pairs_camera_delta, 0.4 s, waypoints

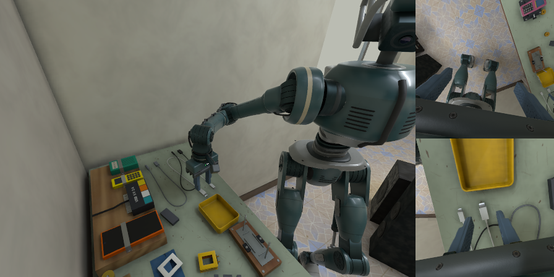R -18 167 704, 0 86 52, -75 35 -57, 41. L 456 -1 308, 0 86 51, -99 -8 13, 110. Base. Camera 1343, 0 -86 -51

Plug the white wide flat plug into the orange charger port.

R: position x=+2 y=+15 z=+14 rotation rx=+0.0 ry=+0.0 rz=+0.1 grip=-18 | L: position x=+0 y=+0 z=+0 | base forward=+0 left=+0 turn_left=+0.0
